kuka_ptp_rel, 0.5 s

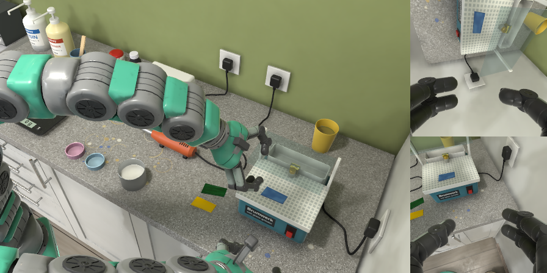R joints 23 -5 -3 31 52 15 20, 540 -245 260, 69 22 -69, 31 -95 0, 60, tips 0 -39 145, 12 38 147, -12 38 146. L joints -28 4 -2 19 -5 17 -115, 643 -94 325, 63 -22 -75, 69 59 42, 47, tips 0 32 129, 12 -32 131, -12 -32 130. Camera 315 -479 939, 31 61 -73, 89 -45 0

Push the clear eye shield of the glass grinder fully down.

R: GRIP(60.1)
L: PTP_REL {A1 -0.19, A2 -0.20, A3 -0.08, A4 -0.09, A5 0.07, A6 0.33, A7 0.13}
L: GRIP(46.8)
